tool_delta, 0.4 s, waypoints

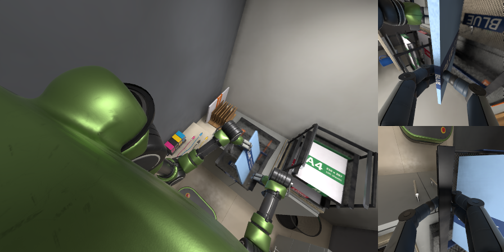R 418 855 151, -25 91 32, -74 -40 54, 0, tips 0 -6 143, 12 9 145, -12 8 145. L 339 696 301, 77 61 -18, -47 73 49, 3, tips 0 10 143, 12 -10 147, -12 -11 147. Base. Camera 922, 0 84 55, 100 0 0

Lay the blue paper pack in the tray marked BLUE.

R501501499499500500500t500522487i500478488m500484492 L508565515492502487497t500489495i500513494m500515493 B500500500
